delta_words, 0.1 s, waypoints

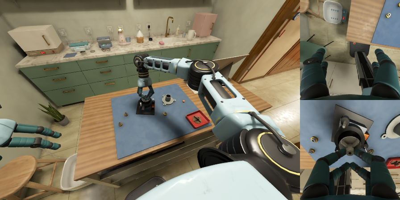R -23 452 449, 9 95 -29, 96 0 29, 13, tips 19 -14 130, 19 15 131, -19 6 127, -19 -7 127. L -329 288 81, 0 100 0, 88 0 47, 112, tips 19 66 131, 19 -66 131, -19 -66 131, -19 66 131. Base. Head -28 47. Camera 584, 0 73 69, 100 0 0

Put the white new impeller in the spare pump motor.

R down 2 tipaway 0 close 13t500507498i500488496m500496498r500504498 L right 0 tipaway 0 B500500500 E501500
